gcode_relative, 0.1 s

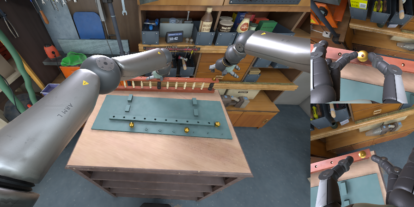R 824 -337 189, 60 -13 -79, -18 -98 2, 40, tips 0 -29 145, 23 102 129, 0 28 147, -23 101 131. L 844 11 137, 70 8 -71, 11 -99 1, 21, tips 0 22 145, 23 -80 144, 0 -17 147, -23 -80 144. Base. Head 3 48. Camera 137 2 648, 67 3 -74, 5 -100 0

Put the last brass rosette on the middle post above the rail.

T1 G91 G1 X0.0 Y0.0 Z0.0 A0.0 B0.0 C0.0 S40.6
T2 G91 G1 X-0.7 Y0.9 Z-1.7 A0.0 B0.0 C0.0 S6.0
T2 M100 (index) 0.0 -1.5 -0.8
